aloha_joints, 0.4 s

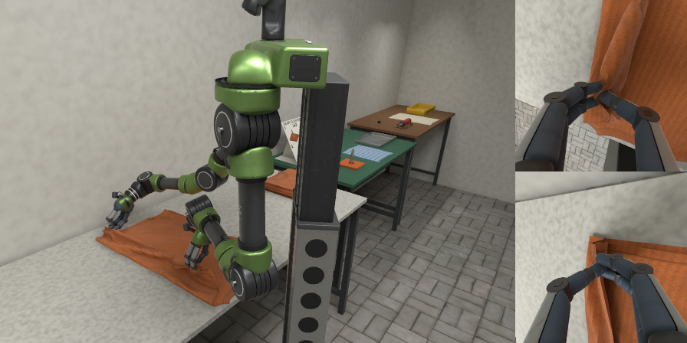R joints 25 22 57 69 -72 67, 671 -322 861, 46 23 -86, -37 -83 -42, 0, tips 0 -1 140, 12 1 142, -12 7 144. L joints -57 -13 116 18 -84 116, 268 -48 887, 26 17 -95, -45 -85 -27, 0, tips 0 5 140, 12 -7 144, -12 -8 143. Torso joints 715. Base. Camera 36 1041 1670, 2 -93 -36, -100 -4 3
[-0.996, -0.234, 2.019, 0.308, -1.468, 2.017, 0.00, 0.000, 0.005, 0.140, 0.012, -0.007, 0.144, -0.012, -0.008, 0.143, 0.429, 0.386, 1.003, 1.209, -1.255, 1.173, 0.00, 0.000, -0.001, 0.140, 0.012, 0.001, 0.142, -0.012, 0.007, 0.144, 0.715, 0.000, 0.000, 0.000]

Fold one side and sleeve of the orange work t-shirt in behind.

[-0.737, -0.325, 2.122, 0.449, -1.478, 1.788, 0.00, 0.000, -0.015, 0.128, 0.012, 0.011, 0.135, -0.012, 0.009, 0.135, 0.330, 0.387, 1.079, 1.084, -1.185, 1.280, 0.00, 0.000, 0.019, 0.127, 0.012, -0.014, 0.133, -0.012, -0.013, 0.134, 0.715, 0.000, 0.000, 0.000]
